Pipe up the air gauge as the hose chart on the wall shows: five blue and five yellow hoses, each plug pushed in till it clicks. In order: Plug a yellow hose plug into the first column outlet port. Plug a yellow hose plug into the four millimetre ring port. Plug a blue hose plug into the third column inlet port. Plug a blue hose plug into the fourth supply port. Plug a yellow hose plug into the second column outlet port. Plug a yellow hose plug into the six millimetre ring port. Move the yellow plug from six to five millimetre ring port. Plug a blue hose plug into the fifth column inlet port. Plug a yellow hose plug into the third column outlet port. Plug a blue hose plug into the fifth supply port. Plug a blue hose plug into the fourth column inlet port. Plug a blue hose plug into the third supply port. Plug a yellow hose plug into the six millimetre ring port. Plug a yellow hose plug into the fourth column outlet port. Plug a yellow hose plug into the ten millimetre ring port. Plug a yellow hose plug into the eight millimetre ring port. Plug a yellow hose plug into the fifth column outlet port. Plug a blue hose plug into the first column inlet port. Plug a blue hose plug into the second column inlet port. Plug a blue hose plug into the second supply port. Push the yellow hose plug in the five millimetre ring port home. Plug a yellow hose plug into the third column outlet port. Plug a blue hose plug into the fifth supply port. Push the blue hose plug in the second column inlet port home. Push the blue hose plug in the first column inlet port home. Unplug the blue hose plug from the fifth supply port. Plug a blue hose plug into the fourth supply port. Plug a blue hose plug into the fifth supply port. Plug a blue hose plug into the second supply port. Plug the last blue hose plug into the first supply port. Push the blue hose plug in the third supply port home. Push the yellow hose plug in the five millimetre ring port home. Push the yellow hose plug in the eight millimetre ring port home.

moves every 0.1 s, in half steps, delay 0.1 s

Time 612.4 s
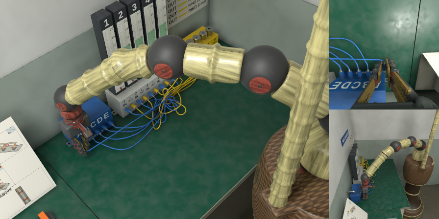C548 R408780463497600503428500431012e495653434

hold
hold
R501496496
hold
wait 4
R497494492
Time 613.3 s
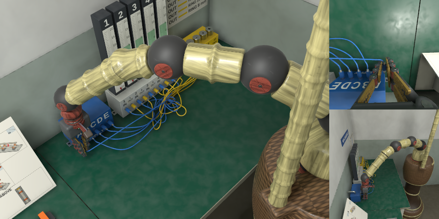C548 R408780463497600503428500431012e495653434

R494494489
R492494489
R492496489
R492496489
R492496489
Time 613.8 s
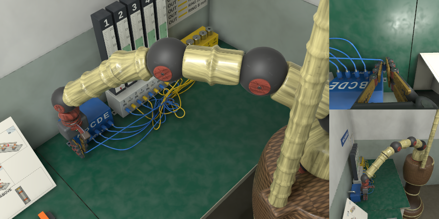C548 R406780461497600503428500431012e494654433

R490494489
R492494489
hold
hold
hold
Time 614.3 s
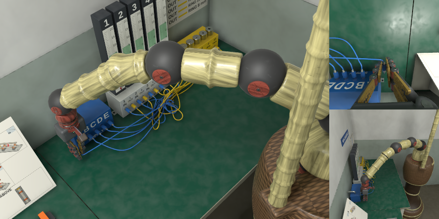C548 R404780460497600503428500431012e493655432

hold
R497496492
R494496489
R494494485
R494494485
R494496487
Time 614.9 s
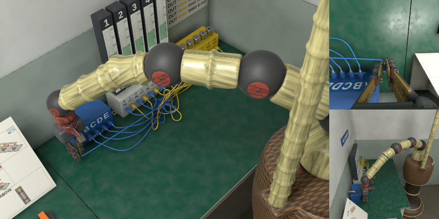C548 R403780458497600503428500431012e493656431

R494496487
R494496487
R494494487
hold
hold
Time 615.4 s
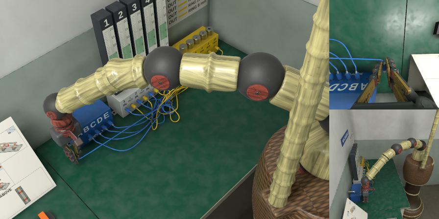C548 R401780455497600503428500431012e492657429

hold
hold
R511496509
R523496523
R531496532
R533496534
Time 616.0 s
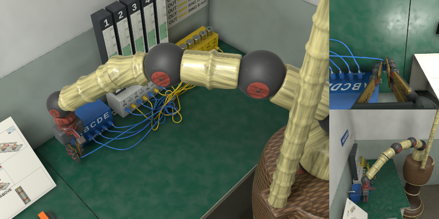C548 R404780458496600503428499431012e493655430

R531498534
R529500534
R521500531
R512498525
R508498515
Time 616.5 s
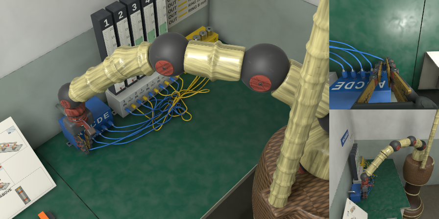C548 R410781467496600503427499431012e496652436

R505496507502500500500
hold
hold
R504496497
hold
hold
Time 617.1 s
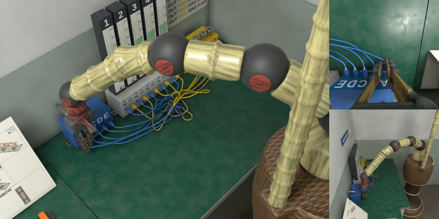C548 R410781469497600503427500431012e496652437

hold
hold
R504494499
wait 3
R501496504
R497496508
R493496511
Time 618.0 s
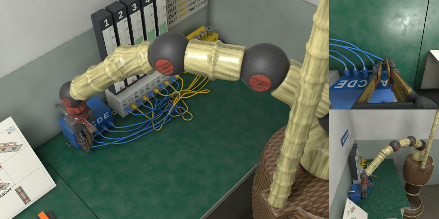C548 R410781470497600503427500431012e496653437

R491496509
R493496509
R490490514
R486490518
R485488520
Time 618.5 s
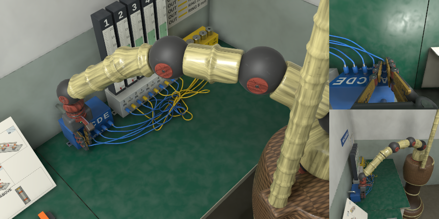C548 R408781472498600502427500431012e495657439

hold
R491490511
R500492502503502504500
R506494497
R507494495
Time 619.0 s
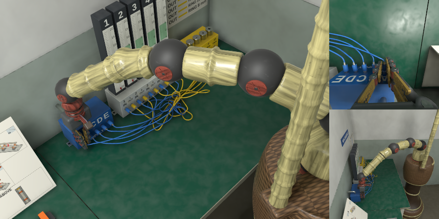C548 R407781473498600502427500431012e495659439

hold
hold
R508492497500500500510
R508492497500500500506
hold
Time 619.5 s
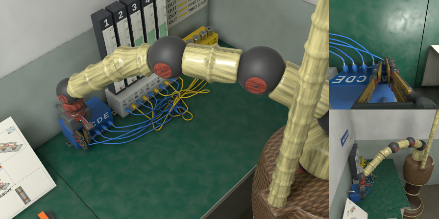C548 R407781473497600503427499431012e495657439

hold
hold
hold
R502498500
hold
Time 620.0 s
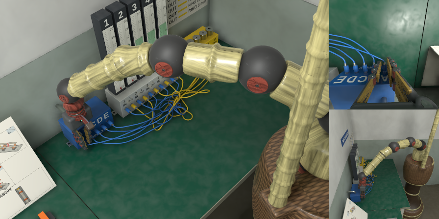C548 R408781472497600503427499431018e495656439

hold
hold
hold
hold
R506470499
